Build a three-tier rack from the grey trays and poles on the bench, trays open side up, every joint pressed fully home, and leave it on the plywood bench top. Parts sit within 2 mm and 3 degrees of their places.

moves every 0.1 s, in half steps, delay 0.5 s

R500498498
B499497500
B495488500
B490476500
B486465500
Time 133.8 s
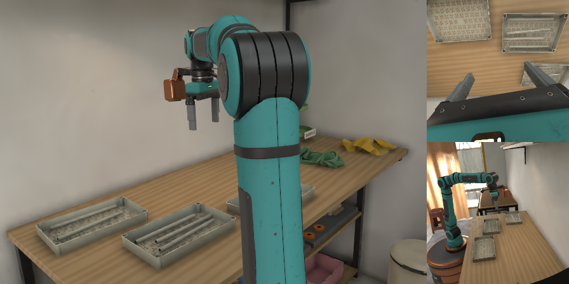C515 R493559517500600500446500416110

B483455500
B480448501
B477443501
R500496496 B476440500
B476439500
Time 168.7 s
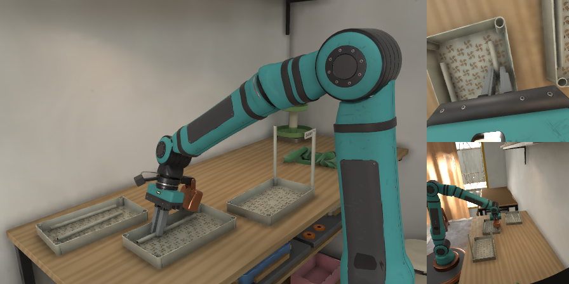C515 R457627479475594475430500571011

R564430509522502476500
R581452512526502470500
R587462512528502468500
R589470512529504466500
R589476512531504466500
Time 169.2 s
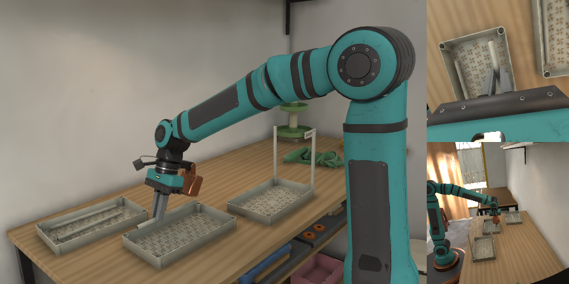C515 R459611480478595479430500572011

R589480514531502466500
R589486514529502466500
R589488514529502466500
R589490512529504464500
R589492512531504464500
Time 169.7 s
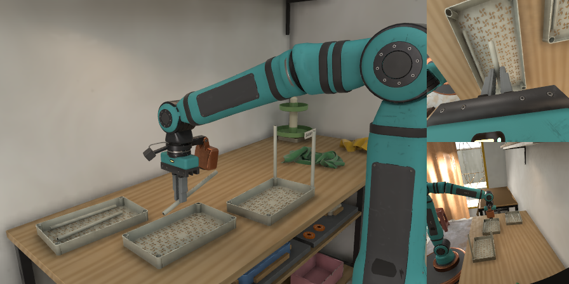C515 R479603483502600501433501574011

R589494512531504466500
R589494512529502466500
R589492512529502466500
R587490510529502466500
R587490510531502466500
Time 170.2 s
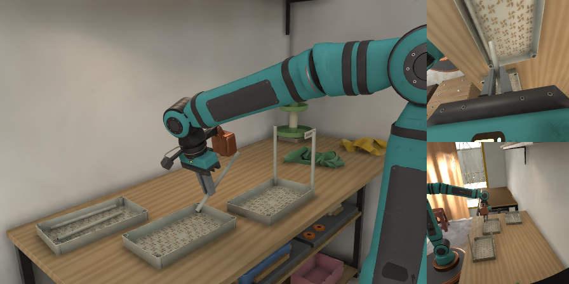C515 R499600486529593523435502576011

R585488510529502466500
R581490512526504468500
R569506515520502475500
R557522518513502483500
R543532517
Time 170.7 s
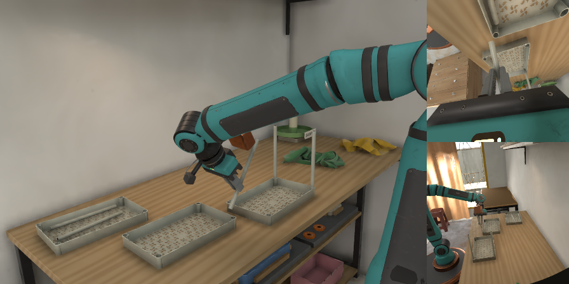C515 R519598489551575541437501577011

R529534514
R515522509
R506510502
hold
hold
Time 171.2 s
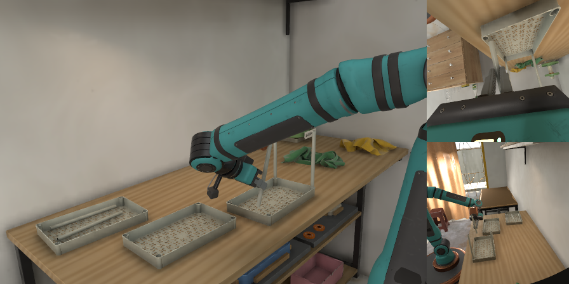C515 R534600493564559550438500579011

hold
R502498500
hold
hold
hold
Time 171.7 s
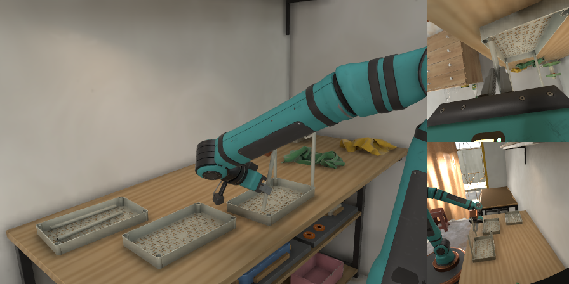C515 R536604494564558550438500579011

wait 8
R513502489502500500500
R521504481
R521506483502500502500
R511508493
R506508500
R506506504
R508504505502500498500
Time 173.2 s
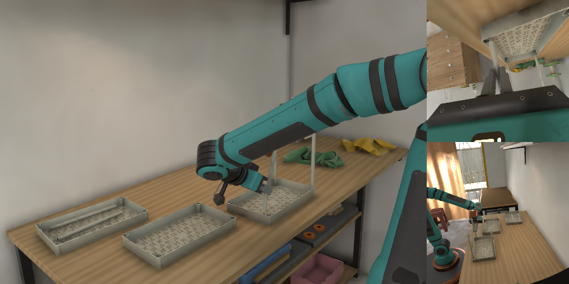C515 R538604493564558550438500579011

R506504502504500496500
R500502498509500489500
R494502494513500483500
R489500489518500477500
R489502489518500477500
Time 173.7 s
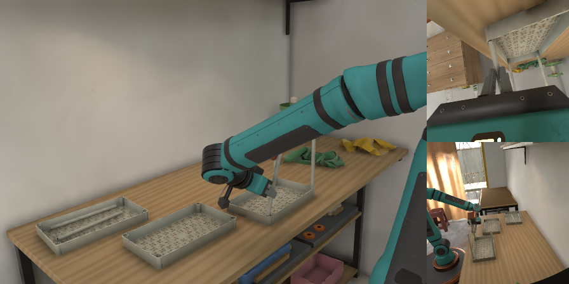C515 R540606493564558551438499579011

R493502491513500485500
hold
hold
hold
hold
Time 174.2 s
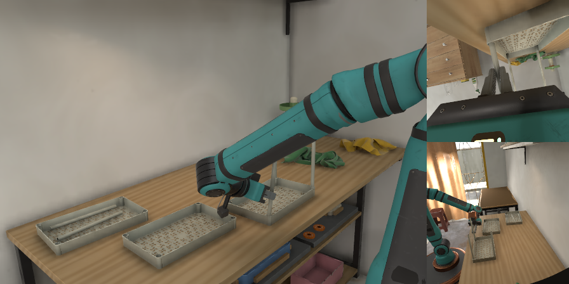C515 R538607492570546556438499578011

R498504498502500496500
R498510496504500494500
R498514496
R500512498
hold
hold
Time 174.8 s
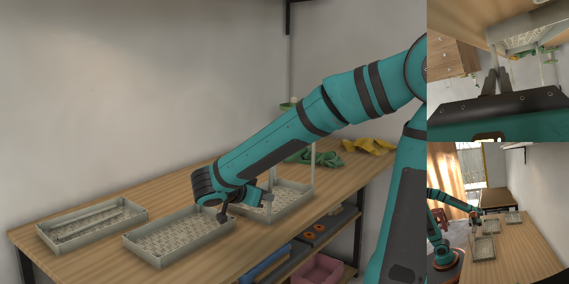C515 R538607491572539557438499578011

R502504498498500500500
hold
R502502498500500500500
R502500498500500498513
hold
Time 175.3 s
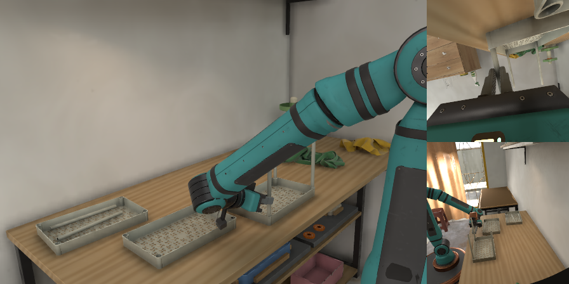C515 R537609491573536558438499578011

hold
R500498498
hold
hold
hold
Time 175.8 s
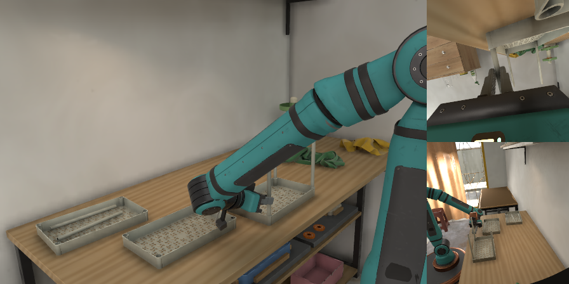C515 R537609490573535558438499578024

R489494489
R472488476500500502500
R447480458498500504500
R431476449493500510500
R435482457485500519500
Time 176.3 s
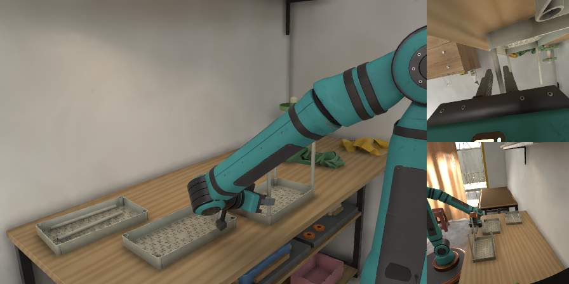C515 R537609490573535558438500578024

R450492472476500526500
R463500485472498532500
R465502489471498534500
R465502489471498534500
R465500489471498534500
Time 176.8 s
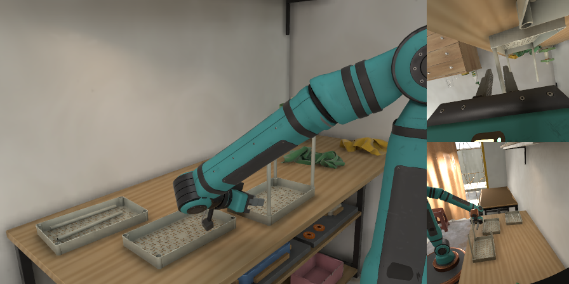C515 R525606482571541557438499578024

R465500487471498534500
R465500487471498534500
R463498487471498534500
R463498485472498532500
R463498485472498532500
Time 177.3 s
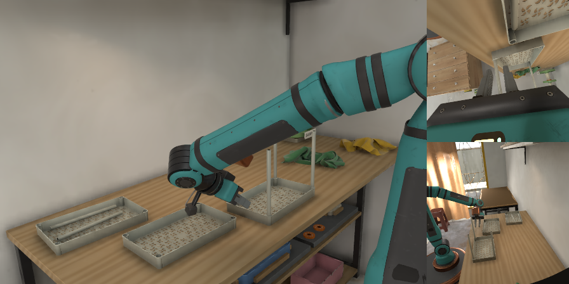C515 R516607479556569545437501577024

R463498485471498534500
R461496487471498534500
R461494487471498534500
R461494485471498534500
R463496485471498534500
